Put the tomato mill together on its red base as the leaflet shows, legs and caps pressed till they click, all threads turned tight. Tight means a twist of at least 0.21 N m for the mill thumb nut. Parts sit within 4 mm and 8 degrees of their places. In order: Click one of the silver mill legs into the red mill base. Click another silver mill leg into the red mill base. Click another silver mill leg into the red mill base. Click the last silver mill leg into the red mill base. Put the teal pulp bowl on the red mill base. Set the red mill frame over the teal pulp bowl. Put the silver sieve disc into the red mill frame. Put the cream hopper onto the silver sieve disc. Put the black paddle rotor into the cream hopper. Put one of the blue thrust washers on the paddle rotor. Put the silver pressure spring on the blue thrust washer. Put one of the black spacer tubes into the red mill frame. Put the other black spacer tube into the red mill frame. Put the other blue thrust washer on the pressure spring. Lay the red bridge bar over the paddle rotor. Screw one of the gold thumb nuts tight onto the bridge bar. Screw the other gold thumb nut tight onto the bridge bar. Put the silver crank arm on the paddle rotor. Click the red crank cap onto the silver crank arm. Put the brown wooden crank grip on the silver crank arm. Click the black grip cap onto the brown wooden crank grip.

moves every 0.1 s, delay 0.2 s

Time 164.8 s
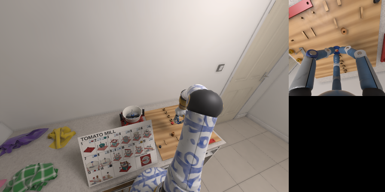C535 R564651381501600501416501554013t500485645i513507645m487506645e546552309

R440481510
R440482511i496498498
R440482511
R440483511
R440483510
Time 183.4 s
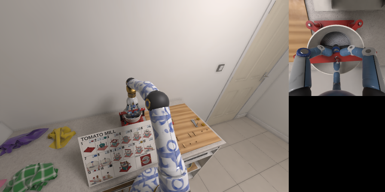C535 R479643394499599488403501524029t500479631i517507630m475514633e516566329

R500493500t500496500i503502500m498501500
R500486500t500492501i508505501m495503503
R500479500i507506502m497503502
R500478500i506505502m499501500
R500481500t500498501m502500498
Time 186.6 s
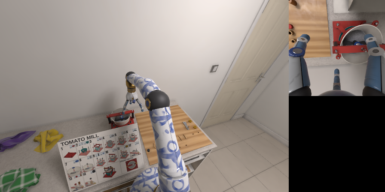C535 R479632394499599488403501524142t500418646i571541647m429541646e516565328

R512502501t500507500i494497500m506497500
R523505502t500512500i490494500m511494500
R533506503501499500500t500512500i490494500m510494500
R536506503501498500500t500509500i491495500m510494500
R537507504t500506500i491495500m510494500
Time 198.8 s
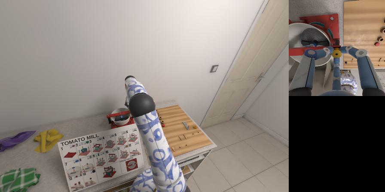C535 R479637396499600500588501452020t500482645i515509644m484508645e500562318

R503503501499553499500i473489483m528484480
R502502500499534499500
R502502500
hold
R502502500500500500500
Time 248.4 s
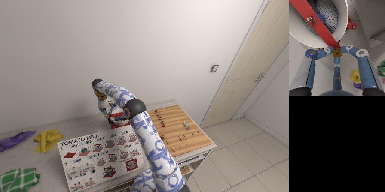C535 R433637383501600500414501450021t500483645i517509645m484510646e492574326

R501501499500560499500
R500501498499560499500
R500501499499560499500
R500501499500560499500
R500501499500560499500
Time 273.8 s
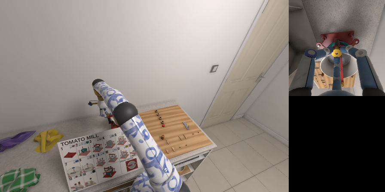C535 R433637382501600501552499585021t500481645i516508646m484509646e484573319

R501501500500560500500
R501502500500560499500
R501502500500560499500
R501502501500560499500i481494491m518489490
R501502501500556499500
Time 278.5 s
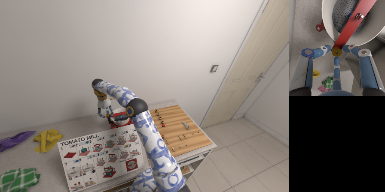C535 R433637382501600500547500412035t500474647i522513646m478513647e496576330

R500500500
hold
Rt500503500i498499500m503498500
R501500500500502500500t500505500i496497500m505497500
R501501500500504500500t500505500
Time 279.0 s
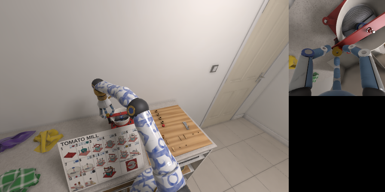C535 R433637383501600500565500424034t500474647i522513646m478513647e496576330

R500501500500508500500t500505500i496497500m505497500
R500500500500513500500t500501500i499499500m502499500
R500500500500524500500t500508497i491495496m510494495
R500500500500536500500t500515492i481490489m519488488
R500500500500546499500t500519490i477487486m523485484
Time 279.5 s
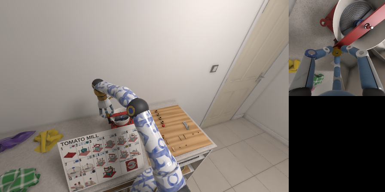C535 R433637383501600500546500411023t500480647i517510646m484511647e496576330

R500500501500552499500t500519490i477487485m523484484
R500499500500554500500t500520489i477486484m523483483
R501499500500555500500i476485484m524482483
R501500500500555500500
R500500500500556499500t500520489i476485483m524482482
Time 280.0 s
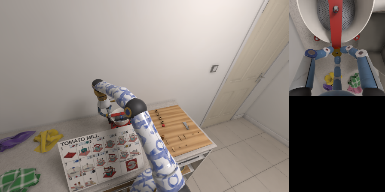C535 R433637383501600501457501410020t500482646i515509645m485510646e493574327

R501500500499556499500
R501500501499555500500
R501500500500555500500t500521488m524482482
R501500500500553499500m524481482
R501500500500545499500
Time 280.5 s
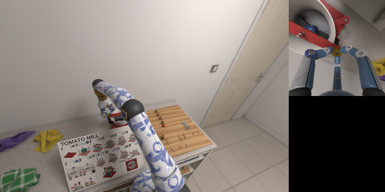C535 R433637383501600501401501489020t500482646i515509645m486510645e490573324

R501500500500536500500t500521488i475484482m524481481
R501500500500531500500
R501500500500529500500
R501500500500529500500t500522488i474484482m524480481
R501500500499529500500
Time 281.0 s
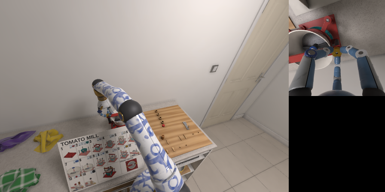C535 R433637383501600501416500554020t500482646i516509645m486510645e489573322

R501500500499529500500t500521489i476486484m522480483
R500500500500528500500t500523487i473485481m524479480
R500500500500522499500
R500500500500514500500
R500500500500510500500
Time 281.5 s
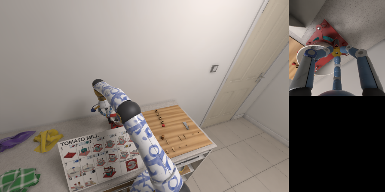C535 R433637383501600500452500588020t500481646i516508645m486510645e487573322

R500500500500498500500m523478481
R500500500
hold
hold
hold
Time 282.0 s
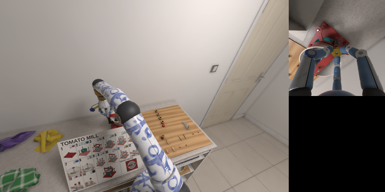C535 R433637383501600500453500589020t500481646i516509645m486510645e487573322

R500500500500504500500
R500500500500508500500m523478481
R500500500500509500500m523477481
R500500500500509500500
R500500500500509500500t500524486
R500500500500509500500
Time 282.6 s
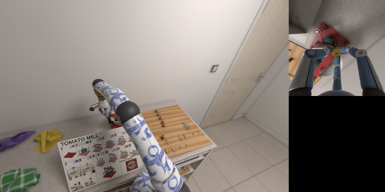C535 R433637383501600500464500593020t500481646i516508645m486510645e486574321

R500500499500510500500
R500500499500509500500i471487480m522476480
R500500500500507500500
R500500500500505500500
R500500500500504500500
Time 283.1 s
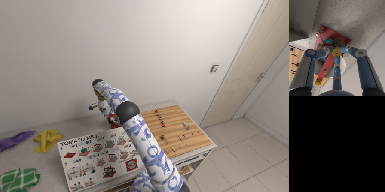C535 R433637383501600500478500598020t500481646i516507645m486510645e486574321

R500500500500503500500
R500500500500503500500
R500500500500504500500
R500500500500504500500t500525485m522475480
R499500500500504500500
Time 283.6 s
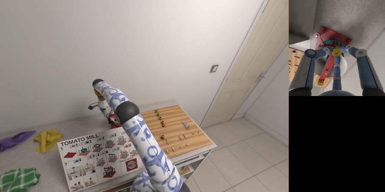C535 R433637383501600500483500599020t500481646i517507645m486509645e486574321

R499500500500504500500
R500500500501503500500i469486479m525482481
R500500500501503500500i470485479m527491483
R500500500500504500500m528493484
R500500501500504500500
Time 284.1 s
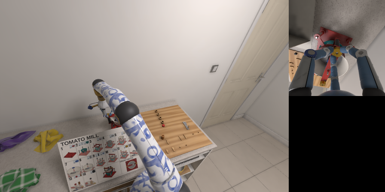C535 R433637383501600501488499599020t500482645i516509645m483499644e486573321

R500500501500504500500i471484479m528493483
R500500501500504500500
R500500501500504500500m528493483
R500500501500504500500i470484478m529494482
R500500501500504500500
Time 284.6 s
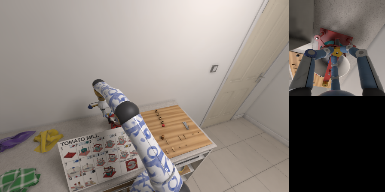C535 R433637383501600501494499600019t500482645i517508645m484501644e486573320

R499500501500506499500
R499500501500508499500t500524486i467483477m530494482
R499500501500509500500i467484476
R499500501500509500500t500525485m530494481
R499500502500509500500
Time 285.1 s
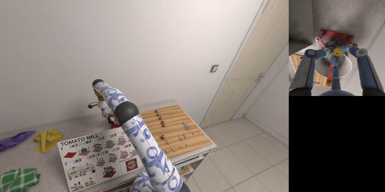C535 R433637383501600501505499600019t500483645i519506645m485503644e485573320

R498500502500509500500t501524486i465486476m529493482
R498500502500509500500
R498500502500509500500
R498500502500506500500
Rt501523486i463489476
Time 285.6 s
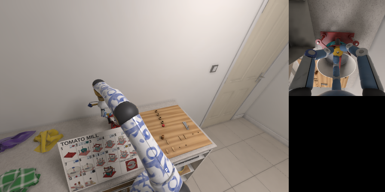C535 R433637382501600500520499598019t500483645i521505645m487506644e485573320

hold
Rt501522487i462490476m526490483
R498500503500502500500
R498500503500504500500
R498500503500507500500t501522488i462491476
R498500503500509500500t501521488
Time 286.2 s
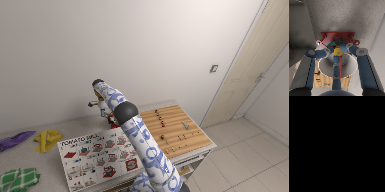C535 R433637382501600500524499597019t500483645i521505645m487507645e485573320

R498500503500509500500
R498500503500509500500t501521488i462492476
R498500503500509500500t501520488
R498500503500507500500t501520488i461493476
R498500504500505501500t502520489m525489484
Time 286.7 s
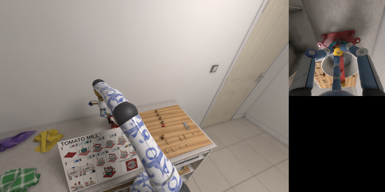C535 R433637382501600500538499593019t500483645i521505645m487507645e484573320

R499501504501504501500t502520489i461494476m526488483
R500501503501504500500t502520489i461493474m528486481
R501500503500504500500t502519490i464494477
R501501503500504500500t502518490i464495478m528485481
R501501503500505500500t502518490i464496478m528485482
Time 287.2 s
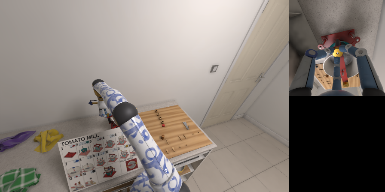C535 R433637382501600500544500590019t500484645i518505645m484510646e484573319

R501501503500507500500t502517490i464497478m527485482
R501501503500509500500t502517491i464498478
R502501503501509500500t502516491
Rt502516491m527483482
Rt502516491i463500478m527482481
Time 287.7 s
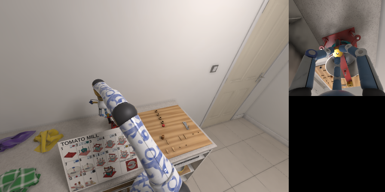C535 R433637382501600500554499584019t500484644i518504645m485511646e484573319

Rt502516491m527481480
R502500503t502516491i462500477
Rt501513494i469499483m521485487
Rt500504498i490498496m508495496
Rt500499500i501500500m500501500
R502500503t500499500i501502500m499501500
R501499502500501500500t500499499i501503500m499501500
R501496502t500499499i501503500m498501500
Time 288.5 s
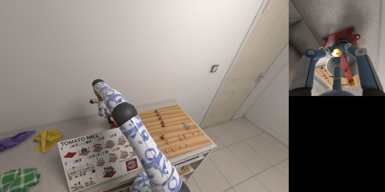C535 R433637382501600501555499583024t500481645i520503645m484512646e484573319

R501492501t500499499i502503500m497502500
R501486501
R501483500i501501500
R500488500t500498501i500503501m498500500
Rt500497501i500504501m497500500
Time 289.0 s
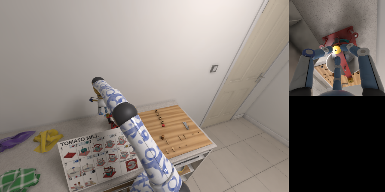C535 R433632383501600501556499583029t500479644i522507645m481514646e484573319

R500500500t500496501i500505501
Rt500497501m498500500
Ri501502501
Rt500491504i508505503m493503503
Rt500474506i523514505m477513505
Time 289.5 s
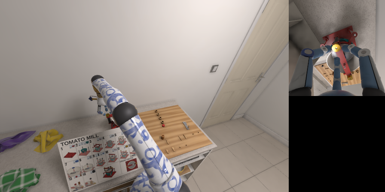C535 R433631383501600501556499583035t500475646i522512646m478514646e484573319

Rt500456503i538523503m462522503
Rt500458497i539523497m460523497
Rt500470495i527516495
hold
Rt500494498m495503498
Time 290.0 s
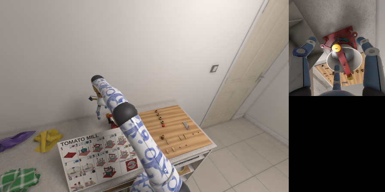C535 R433631383501600501556499583136t500424648i566538649m434538649e484573319

hold
R502500500t500505500i498499500m502499500
R513500501500498500500t500512500i493496500m507496500
R528500503500495500500t500512500i491495500m510494500
R543499504500491500500t500509499i491495499m509494499
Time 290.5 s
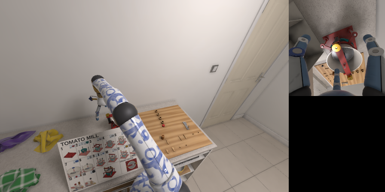C535 R435631383501600501555499584138t500424647i567539647m433539647e486572319

R554499505500488500500t500506499i491495499m509495499
R558499505500486500500t500505500i491495500m510494500
R560499506500484500500t500505500i490494500m511494500
R559499506500482500500t500506500i490494500m511494500
R560499506500481500500t500507500i490494500m510494500
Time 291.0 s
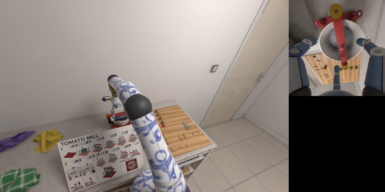C535 R463631386500600501535499594106t500436647i552530647m449529647e501559314

R560499506500480499500t500508500i490494500m510494499
R559500507500479499500t500508500i490494497m510494495
R559502507500478499500t500508500i490494493m510494491
R559504507500478500500t500508500i491495491m506497494
R557511506500478500500t500510497i496498494m504498494
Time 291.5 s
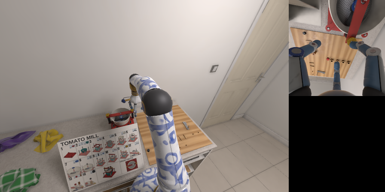C535 R495631390500600500498500600072t500449647i536521644m466520642e515553312

R556519506500479500500t500512492i497498495m503498496
R554524506500479500500t500510491
R554525506501479500500
R554525506501479499500t500503496
R553526505501480499500t500502501i497499499m503499499
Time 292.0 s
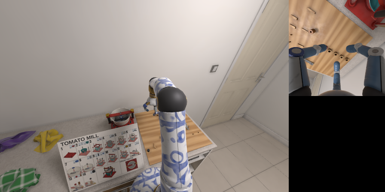C535 R525641393499600500459500591053t500464637i530517636m471517635e526553315

R553526506500481500500t500505501i490495496m509495496
R554526506500481500500t500500499i500501500m499500500
R554526507501481500500t500499497i503502501
R553526506501482500500m495503502
R553526506501483499500
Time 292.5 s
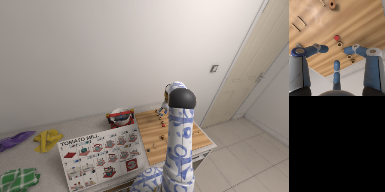C535 R553655396499600499429500571048t500466636i527516635m473515634e539559323

R554526506501484499500i501500500
R553526506501485500500
R554527506501487500500
R552528506502489500500
R547529505502490499500
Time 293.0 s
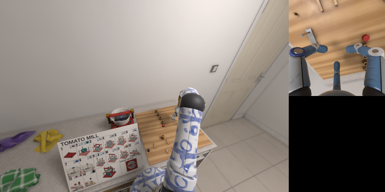C535 R582669399499600499412500548052t500466635i529517635m471517635e555572331

R534527504501493499500
R520524503
R508514502
R502505500
hold
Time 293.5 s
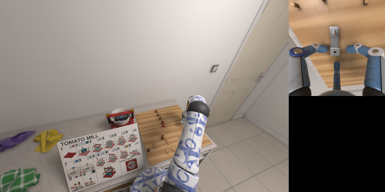C535 R598682400499600499407500538052t500466635i529517635m471517635e565584335

hold
R501506502500499500500t500504498i498499498m502499498
R502512503t500503499i497498499m503498499
R501514503501499500500t500509496i489493495m511493495
R500510501t500501499i499499499m501499499
